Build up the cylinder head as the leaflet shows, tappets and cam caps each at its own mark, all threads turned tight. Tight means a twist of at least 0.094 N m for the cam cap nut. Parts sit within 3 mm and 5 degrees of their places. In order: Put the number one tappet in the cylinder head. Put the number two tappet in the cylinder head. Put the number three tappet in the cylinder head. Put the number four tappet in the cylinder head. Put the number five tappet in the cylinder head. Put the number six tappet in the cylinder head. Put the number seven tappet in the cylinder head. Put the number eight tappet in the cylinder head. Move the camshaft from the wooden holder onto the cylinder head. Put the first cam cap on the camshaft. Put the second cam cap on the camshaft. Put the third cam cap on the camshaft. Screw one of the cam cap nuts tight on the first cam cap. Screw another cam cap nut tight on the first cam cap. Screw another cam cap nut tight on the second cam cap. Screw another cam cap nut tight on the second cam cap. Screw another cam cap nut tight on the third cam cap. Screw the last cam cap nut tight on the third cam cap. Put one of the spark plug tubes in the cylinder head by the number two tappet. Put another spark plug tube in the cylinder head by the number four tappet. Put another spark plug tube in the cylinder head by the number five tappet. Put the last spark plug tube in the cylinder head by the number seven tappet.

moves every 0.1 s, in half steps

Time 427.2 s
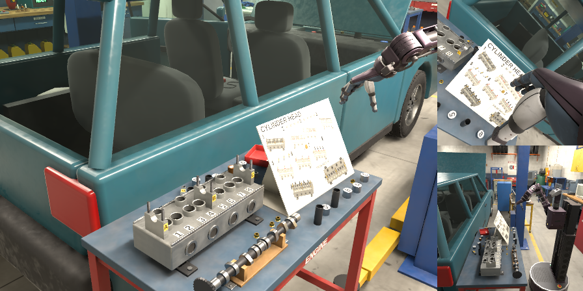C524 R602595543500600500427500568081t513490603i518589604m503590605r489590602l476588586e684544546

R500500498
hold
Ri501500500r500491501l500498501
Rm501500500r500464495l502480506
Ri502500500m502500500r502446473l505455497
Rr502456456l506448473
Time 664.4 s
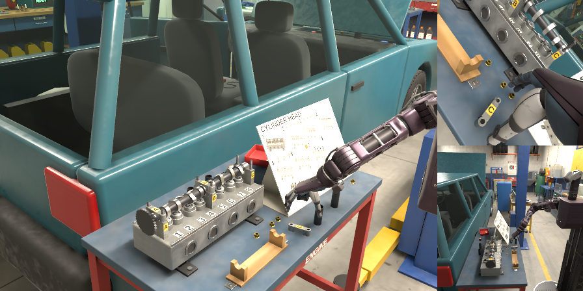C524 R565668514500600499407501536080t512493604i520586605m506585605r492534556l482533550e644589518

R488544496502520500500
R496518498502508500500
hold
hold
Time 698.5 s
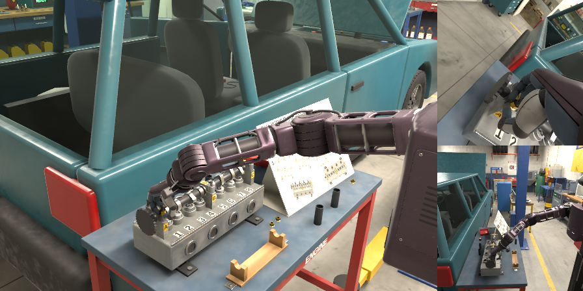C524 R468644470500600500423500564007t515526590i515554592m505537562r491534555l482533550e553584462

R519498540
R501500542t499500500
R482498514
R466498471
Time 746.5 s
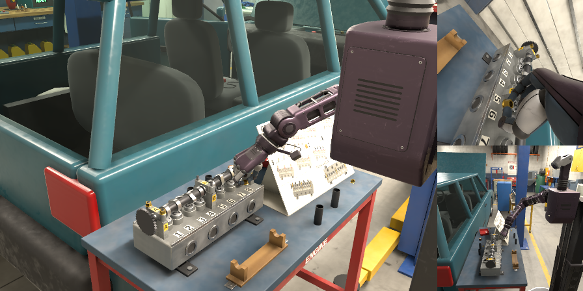C524 R518642510481595525422501438004t515526590i515548591m506537556r492534550l482534546e601569523

R412454493500426500500
R414458489498424500500
R422468489498424500500
R442496489498444502500
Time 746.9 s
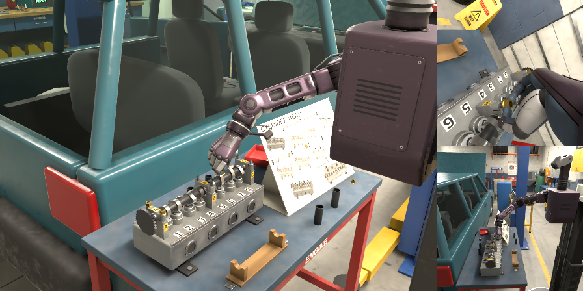C524 R503635509473595515455501411004t515526590i515548591m506537556r492534550l482534546e581567523

R464528491500472502500
R486534494
R498518498
hold
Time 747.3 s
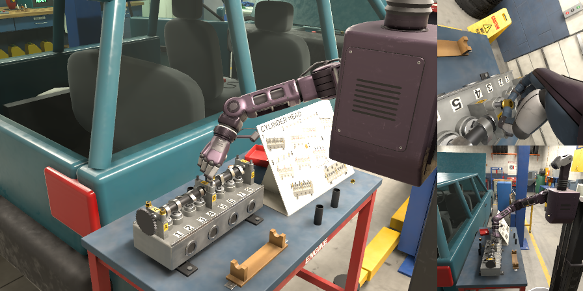C524 R497639508470595509472500404004t515526590i515548591m506537556r492534550l482534546e574571519

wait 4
R500498496
hold
hold
hold
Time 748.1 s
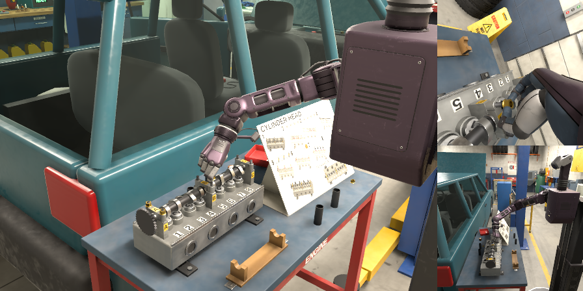C524 R497639508470595509472500404004t515526590i515548591m506537556r492534550l482534546e574571519

R498498496496500500500
R498500496492500500500t501503500i501496498r499501499l500500499
R498504496
R500510496
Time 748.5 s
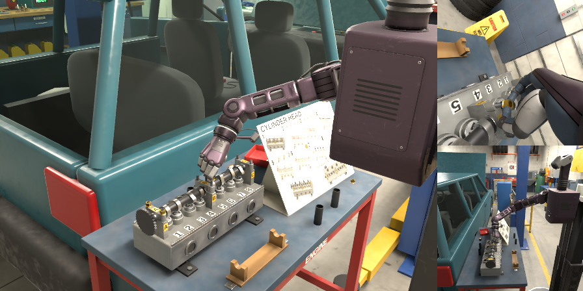C524 R496639507470595506472497404004t515526591i516548591m506537556r491535549l482534545e574572519

R500512496
R500514496
R500514498
R500514498500502498500
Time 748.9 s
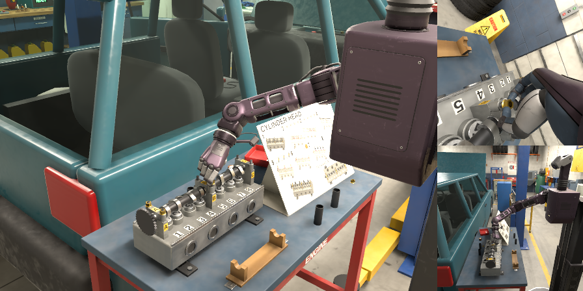C524 R496642507470595505472497404004t515526591i516548591m506537556r491535549l482534545e573574518

R500508498500516498500
R500502498500530500500
R502500498500540500500e530488512
R502500498500542500500
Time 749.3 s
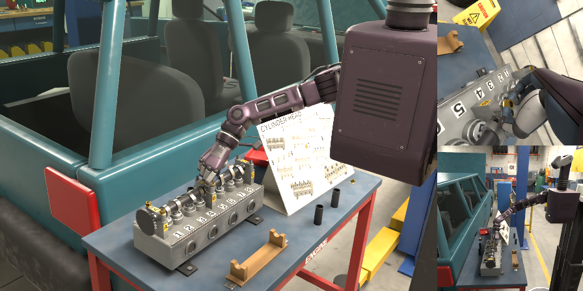C524 R496643507472595510457497410004t515526591i516548591m506537556r491535549l482534545e576574518

R500500500500542500500
R500500498500540500500
R500500498500528502500
hold
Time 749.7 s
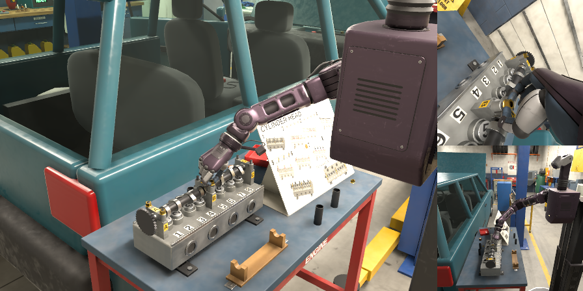C524 R496643508475595517435496424004t515526591i516548591m506537556r491535549l482534545e579571521

hold
hold
R502498498504500498500t500501499i500498499
R504498498508500496500t500501500i500499500
R508498486t500498500i500502500
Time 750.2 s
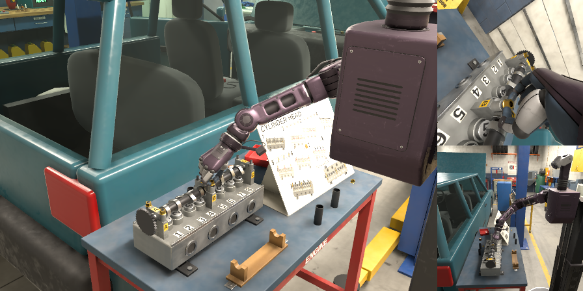C524 R497643508476595519435499424004t515526591i515549592m506537556r491535549l482534545e579570521

R512498476t500497500i500502500
R518498486e510490506
R518498510t500499500i500503500m500500501r500500501l500500501
R498500530t500501500m500500503l500500502
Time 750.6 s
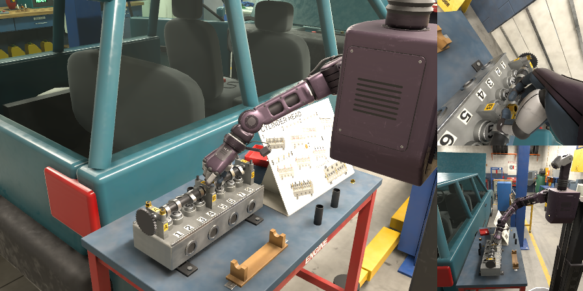C524 R500643507476595520435500424008t515523591i515551592m506537556r491535549l482534545e581568522

R471500534t500502500i499502500m500500504r500501503l500500503
R458498519i499501501m500500504r500500503
R454496505r500500502
R490504474
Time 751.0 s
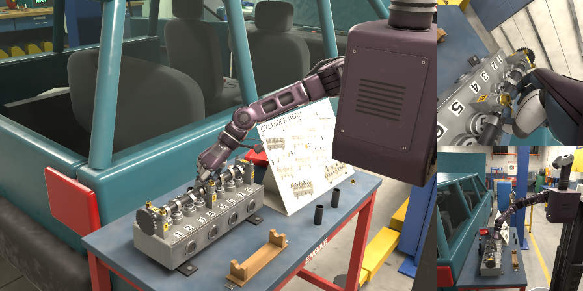C524 R495643509476595520435500424008t515525591i515554592m506536561r491535552l482534548e577570520

R525500462r500500501l500500501
R544498479m500500501
R538498501t502502499e526488510
R504498526t501502499r500499501e498498502
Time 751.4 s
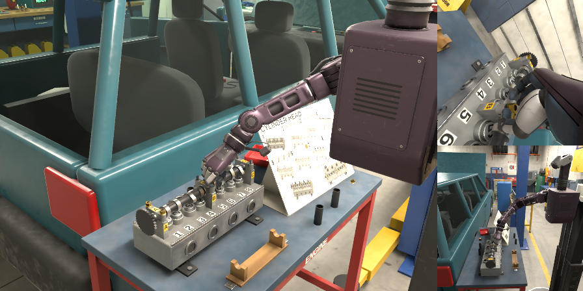C524 R499643506476595520435500424008t514524591i515554592m506536562r491535553l481534549e581568522

R469500536l501500501e476506494
R456500517e466510489
R458500503r500499501e470506492
R494504470500500498500l500499501
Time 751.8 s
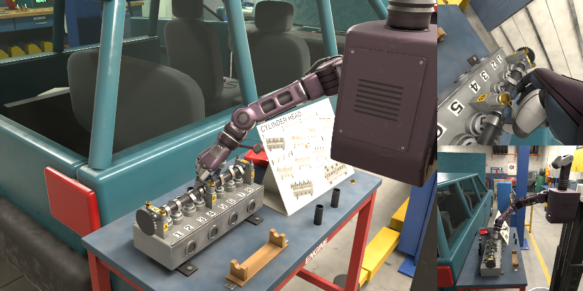C524 R494643510477595520435500424007t515526591i515554592m506536562r491534554l482534549e576569521

R529498460
R542496479r500500501
R536498503
R502498528
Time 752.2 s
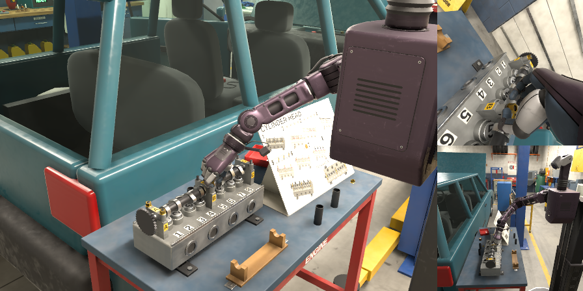C524 R500643507477595520435501424008t514525591i515554592m506536562r491534555l482533550e580567522

R471500534
R456500519
R462502499
R496502470
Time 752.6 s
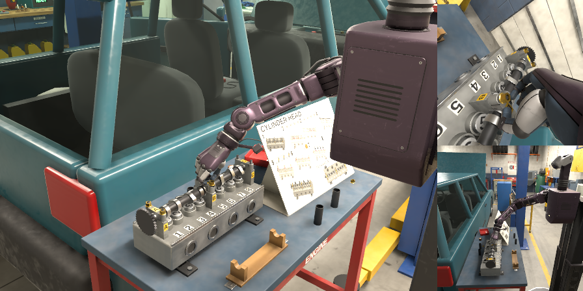C524 R494643510477595520435501424007t515525591i515554592m506536562r491534556l482533550e576569521

R529498458e518482510
R542496479e530484512
R534498503e526492508
R502498528
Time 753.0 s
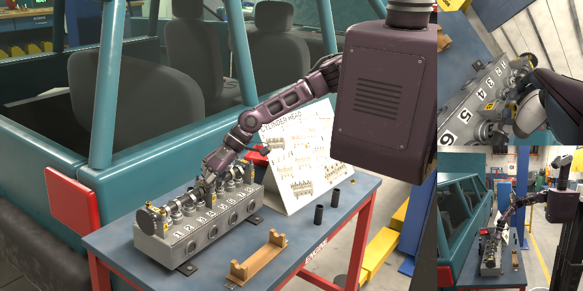C524 R500643507477595520435501424008t514525591i515554592m506536562r491534556l482533550e580567522

R471500534
R456498519
R462502497
R497502468i500498499
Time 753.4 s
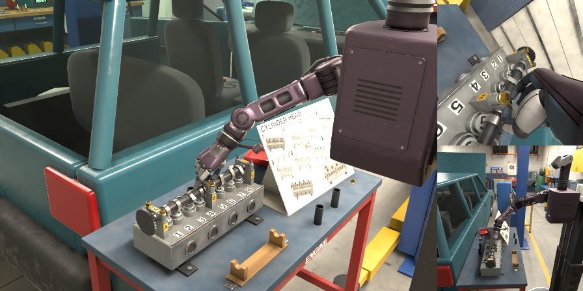C524 R494643510477595520435500424007t515525591i515554592m506536562r491534556l482533550e576569521

R529498460
R542496479
R534498503
R502500528
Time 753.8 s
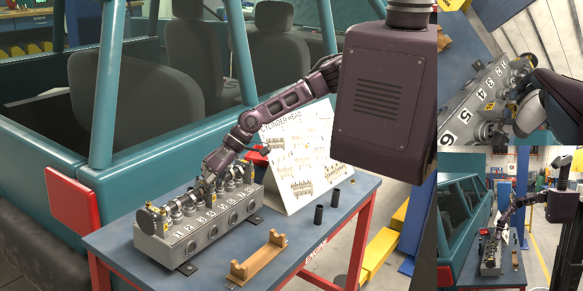C524 R500643507477595520435501424008t514525591i515553591m506536562r491534556l482533550e580567522

R471500536
R456500519e464506489
R458500503i499499501e468498493
R494504472i500498500e492490502
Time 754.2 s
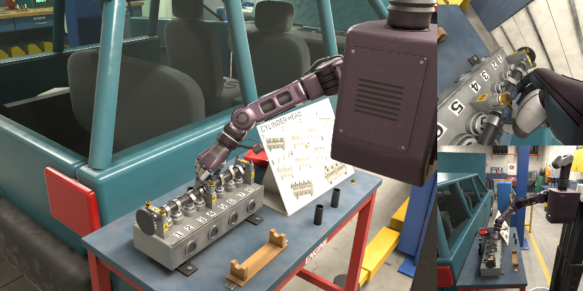C524 R494643510477595520435500424007t515525591i515554591m506536562r491534556l482533550e575569521

R529498460e518484510
R542496479e532486513
R536498503
R502498528
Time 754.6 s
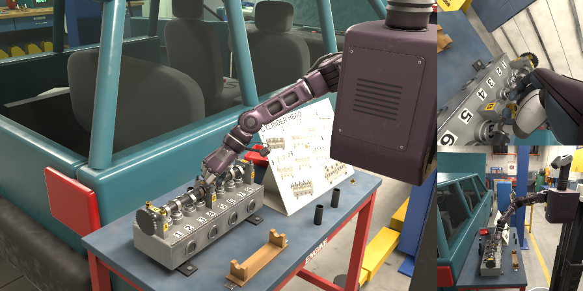C524 R500643507477595520435501424007t514525591i515553592m506536562r491534556l482533550e579567523

R471500534
R456500519
R456498505i499500502
R492504474
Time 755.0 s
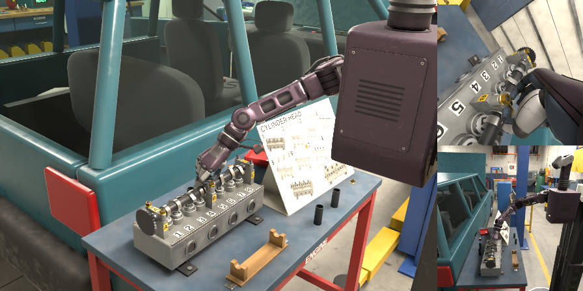C524 R494643509477595520435501424007t515526591i515553592m506536562r491534556l482533550e575569521

R527500462
R542496477e530484512
R536498501i500500499e526492508
R502498528
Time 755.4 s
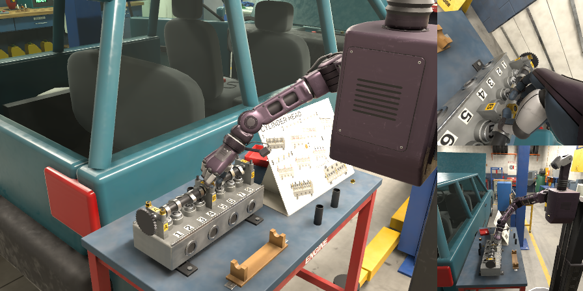C524 R499643506477595520435501424008t514525591i515553592m506536562r491534556l482533550e579566523

R473500538
R467498531
hold
R494504506i500497500
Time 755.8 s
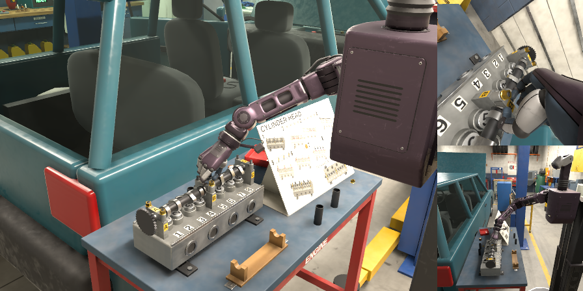C524 R496643512477595520435501424007t515526590i515554591m506536562r491534556l482533550e577568521

hold
hold
hold
hold
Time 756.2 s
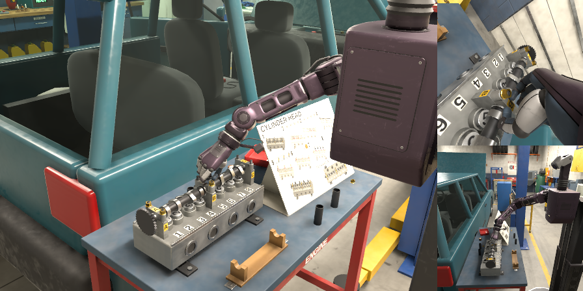C524 R496643512477595520435501424007t515526590i515553592m506536562r491534556l482533550e577568521

hold
hold
hold
R500498496
hold
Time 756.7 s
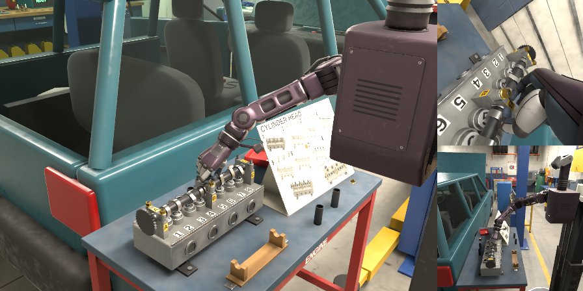C524 R496643512477595520435501424007t515526590i515553592m506536562r491534556l482533550e577568521

hold
R488498486
R482498472500500502500
R501498460
R527500458
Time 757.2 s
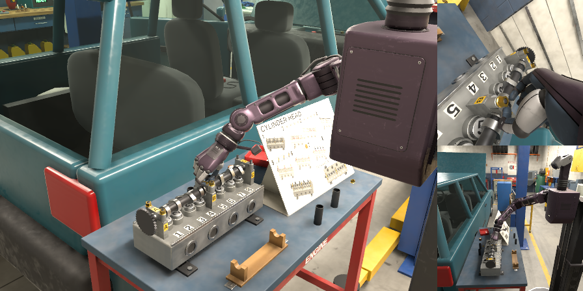C524 R494643508476595520435500424007t514525591i515553592m506536562r491534556l482533550e575568521

R542500481e530484512
R536500503
R504496528t502503499
R471498534
